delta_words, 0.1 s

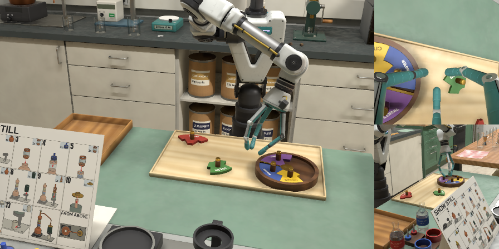R 216 647 1174, -40 89 -20, -80 -23 55, 36, tips 0 -24 200, 21 12 200, -21 12 200. Camera 1516, 0 43 90, 100 -1 0

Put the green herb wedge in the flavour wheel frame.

R left 63 down 5 away 27 tipnear 4 ccw 3 tipleft 7t500500500i500500500m501500500
